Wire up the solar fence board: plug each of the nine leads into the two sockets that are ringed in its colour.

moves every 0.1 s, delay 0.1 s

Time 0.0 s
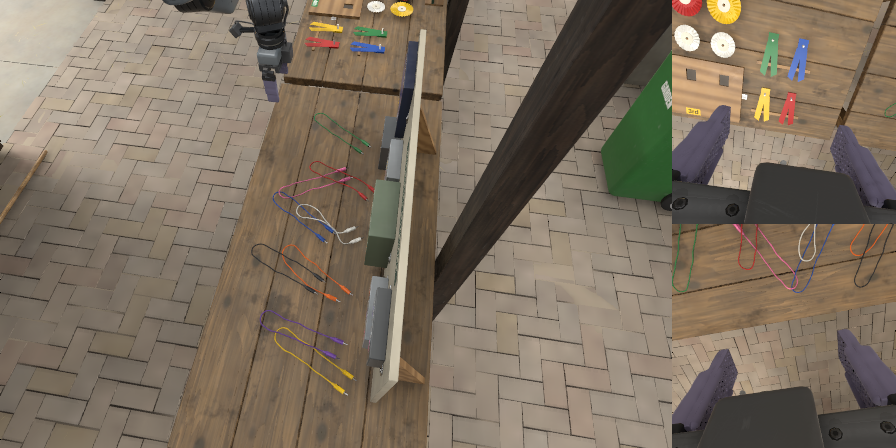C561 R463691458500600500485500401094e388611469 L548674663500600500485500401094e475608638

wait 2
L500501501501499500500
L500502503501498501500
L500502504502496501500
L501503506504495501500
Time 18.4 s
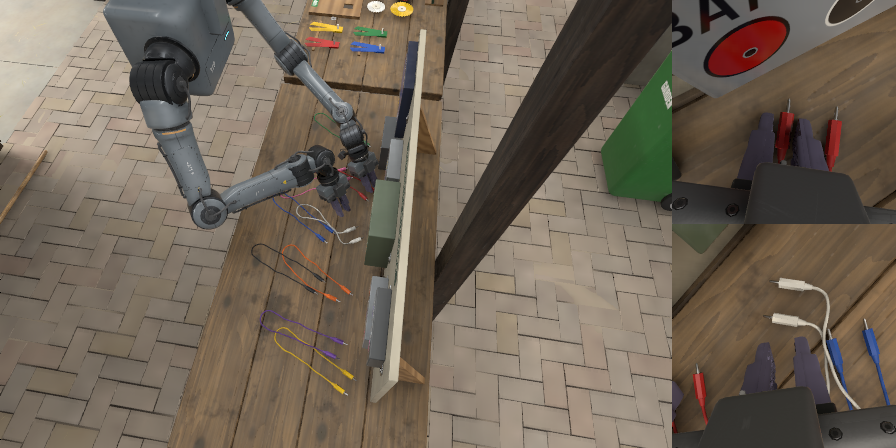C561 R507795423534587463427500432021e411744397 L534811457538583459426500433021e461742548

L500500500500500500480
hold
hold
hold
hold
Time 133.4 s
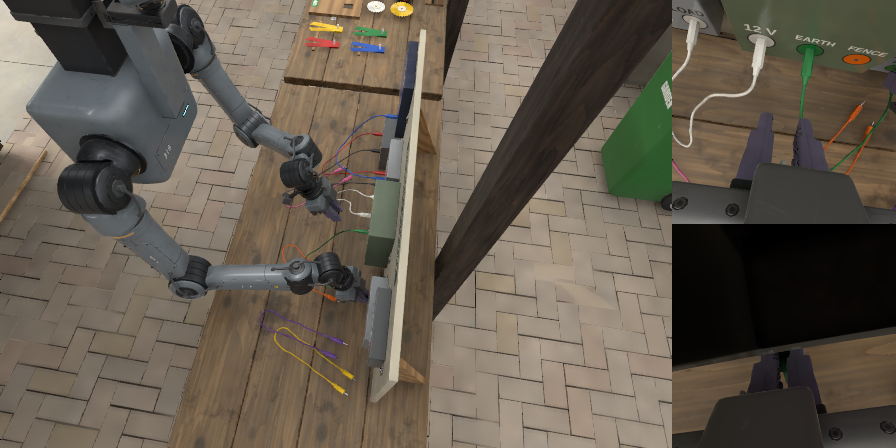C561 R523797350549587492484500401011e407750348 L502763402550586492484500401022e434747472

R512495498500500497500
R513494498 L503499500
R513494498
R512494498
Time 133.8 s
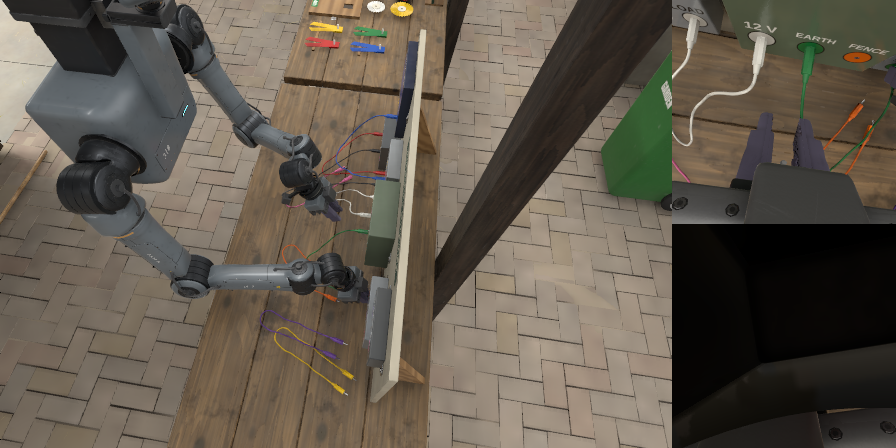C561 R524797349549587492485500401011e408750348 L502763402550586492484500401022e434747472

hold
hold
R507496499500500497500
R503499500500500498500
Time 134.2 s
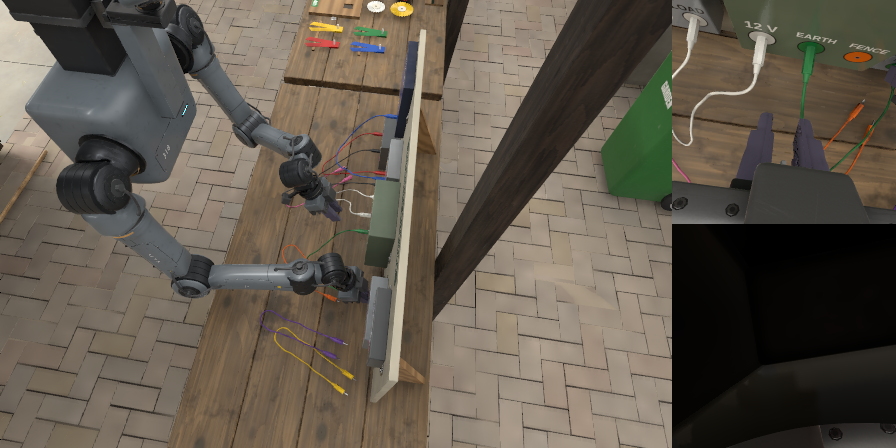C561 R524797349549587492485500401011e408750348 L502763402550586492484500401022e434747472

R500500500500500499500
R499500500
R498500501500500500500
hold
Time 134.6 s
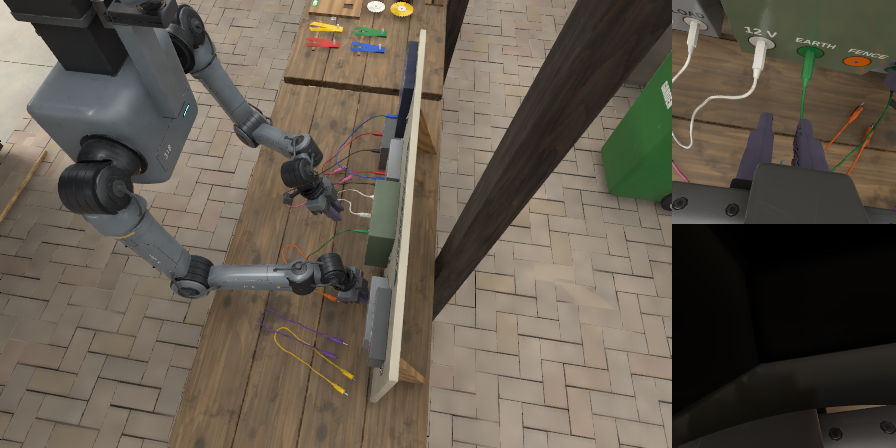C561 R524797349549587492484500401011e407750348 L503763402550586492484500401022e434747472

hold
R499500500500500500510 L487510499501506502500
R500500500 L475520497502512504500e479509498
L467525497503515505500e474510498
R499498500 L466527496503516506500
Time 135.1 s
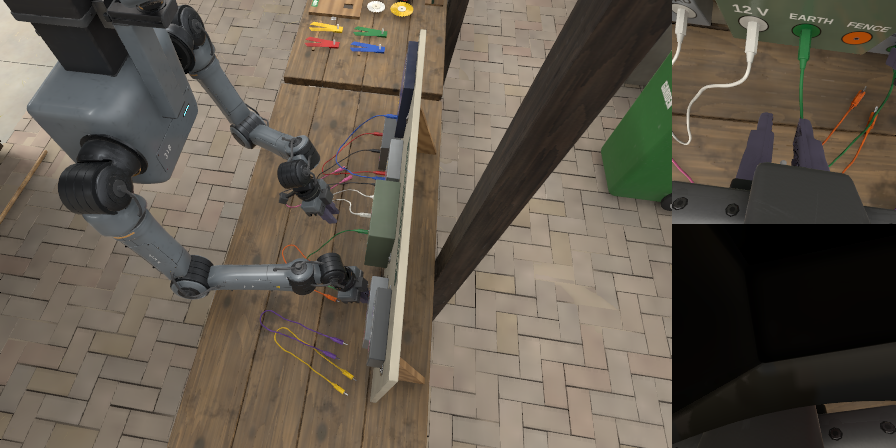C561 R524797349550586492484500401011e407750348 L496769401545588488473501404022e427750471

R491490501 L464529496503517506500
R480483501 L464529496503517506500
R468488494 L466529497504518506500
R464497485 L469529496504518506500
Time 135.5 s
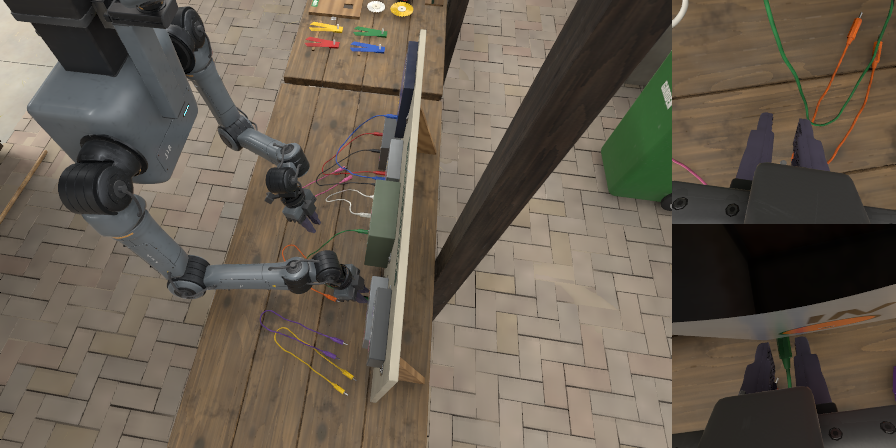C561 R518792349550586492484500401021e399753349 L480781400533593482448502414022e417753473

R483507475 L475528494503517506500
R507512470 L482527494503516505500
R522511474 L493523495502514504500e503499505
R524508483 L499517495502511504500e502499500
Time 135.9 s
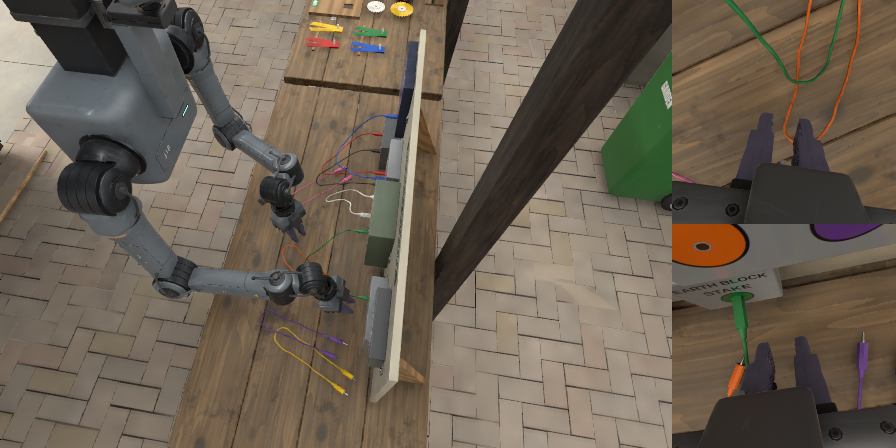C561 R514796338550587492484500401021e399752348 L470794397521596480428501431022e417753475

R513505492 L499510497501506503500e501499497
R504501497 Le501500499
L500500501
hold
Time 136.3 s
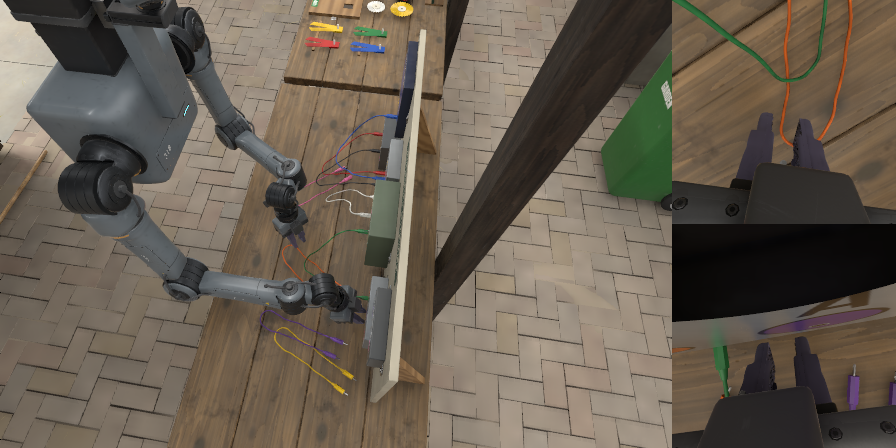C561 R519797335549587492484500401021e403751347 L470797396516597480423500436022e417753475

hold
hold
hold
L499500499
hold
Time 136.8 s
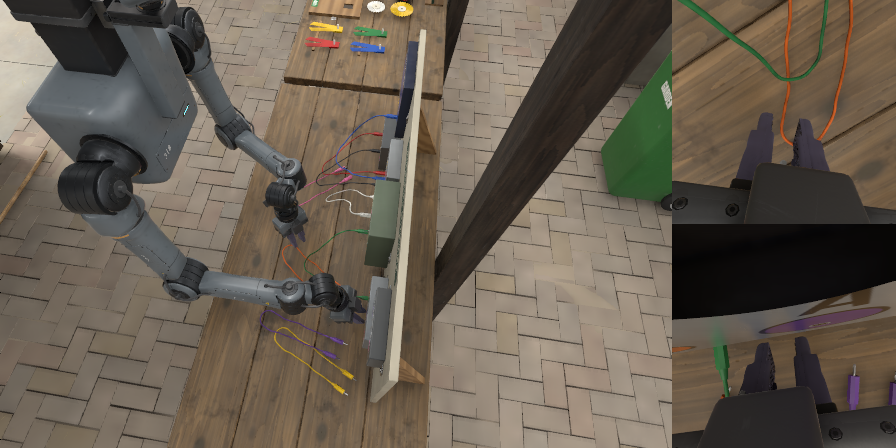C561 R519797335549587492484500401021e403751347 L470797396516597480423500436022e417753475

L500500500
hold
hold
L500515499500500500493
L500529499
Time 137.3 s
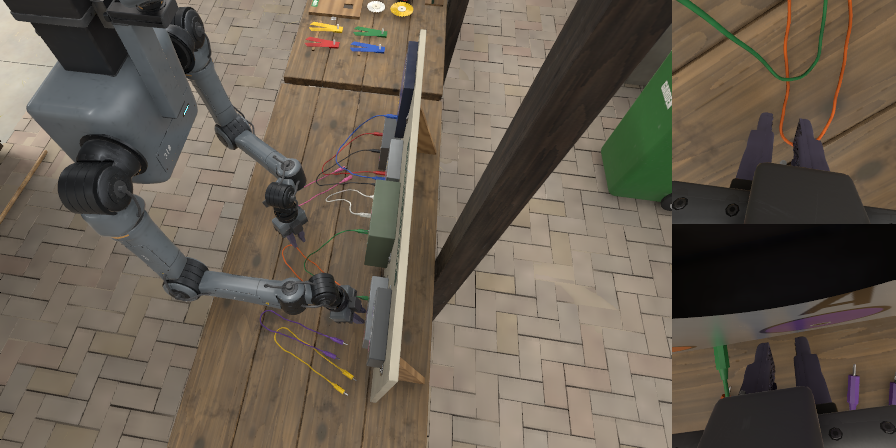C561 R519797335549587492484500401021e403751347 L469799395516597480423499436022e420753477

L501532502
L500527501
L499518500
L500509501
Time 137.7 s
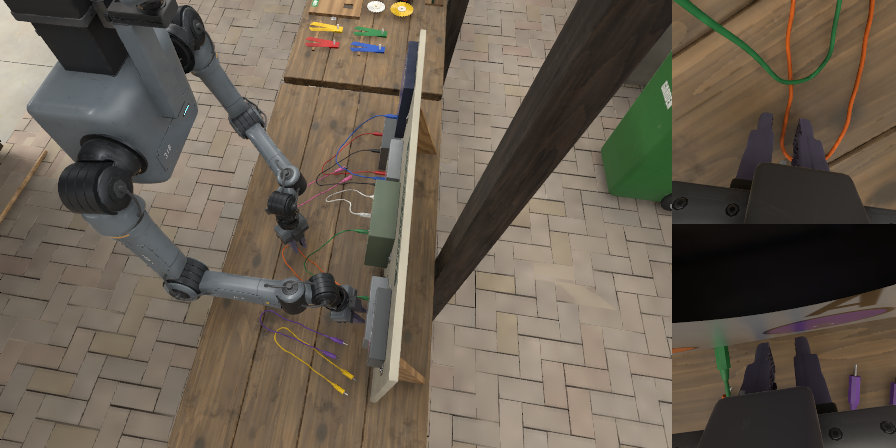C561 R519797335549587492484500401021e403751347 L470811396516597480423500436015e428751485

L500504501
hold
L500501500500500499485
hold
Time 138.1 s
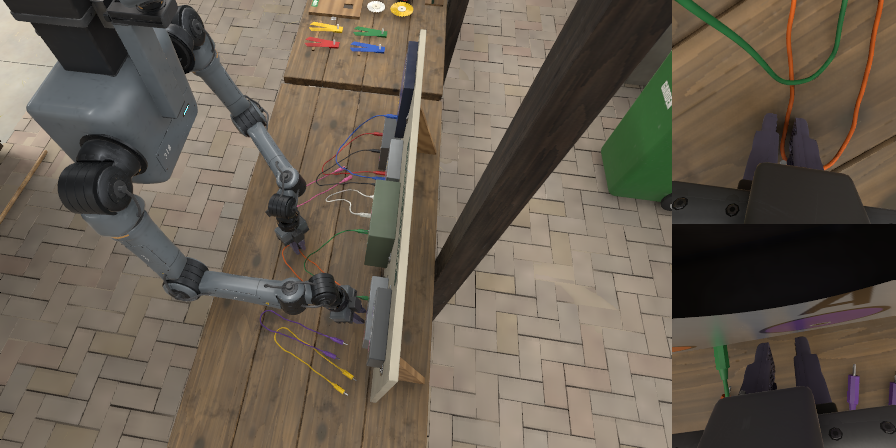C561 R519797335549587492484500401021e403751347 L470812396517596480423500436003e429750486

hold
hold
hold
hold
L492496505
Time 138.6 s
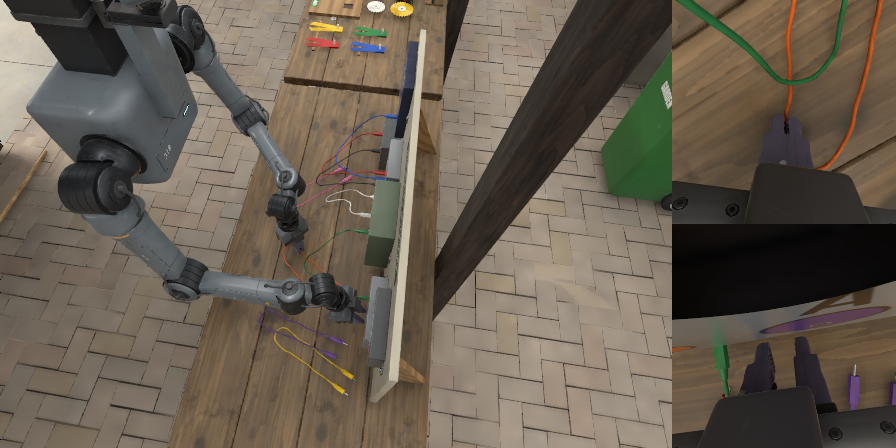C561 R519797335549587492484500401021e403751347 L469812396517596480423500436003e429750486

L483492511500499500500
L474493516500496500500
L468497520500493501500
L466499521500492501500
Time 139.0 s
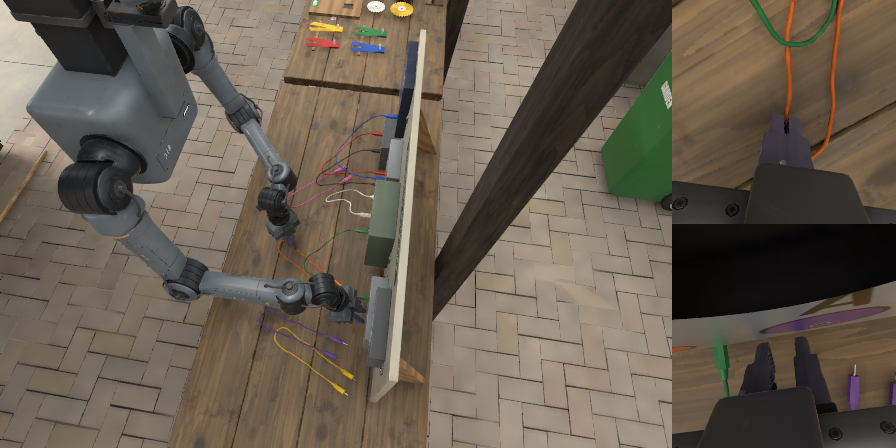C561 R519797335549587492484500401021e403751347 L457809404518597481428500431003e420753493

L466499521501492500500
L467500521501492500500
R500500500 L466501522500493500500
L467502522500493500500
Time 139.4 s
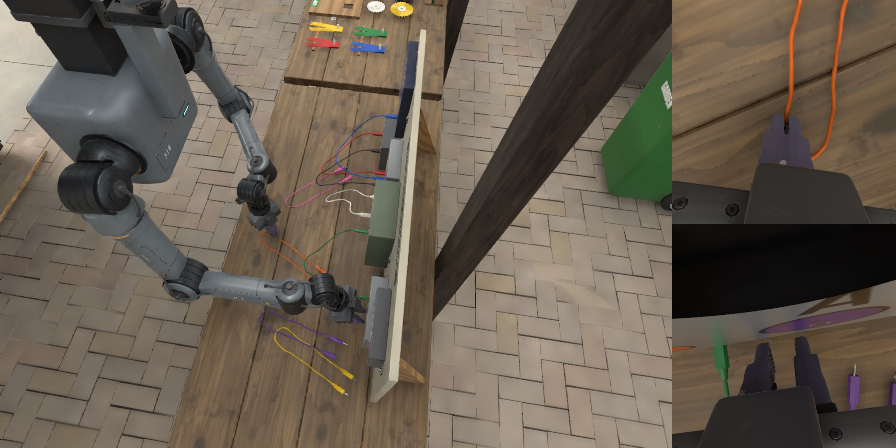C561 R519797335549587492484500401021e403751347 L442809413520597484436500423003e415752506

L467504521500493500500
L467504520500493500500
L467504520500494500500
L471504518500495500500
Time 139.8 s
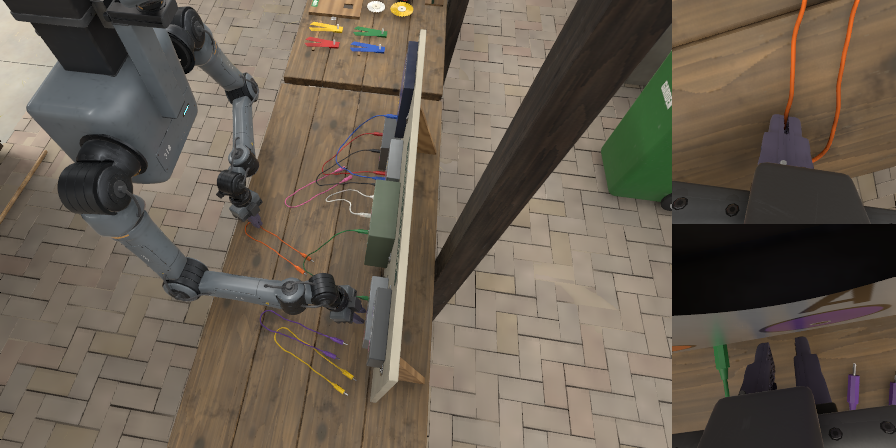C561 R519797335549587492484500401021e403751347 L429810421522596486444500417003e423746517

L477503515500495501500
L487502509
hold
hold
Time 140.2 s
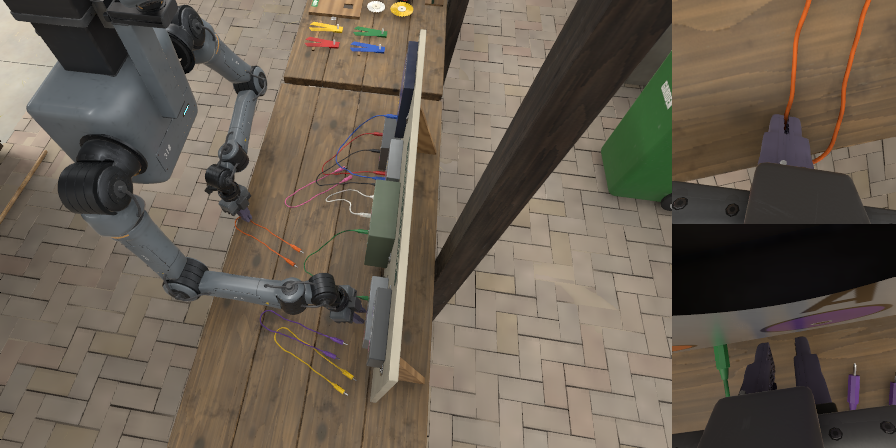C561 R519797335549587492484500401021e403751347 L423811426522597487448500415003e428744520

hold
hold
L500500500500500500518
hold
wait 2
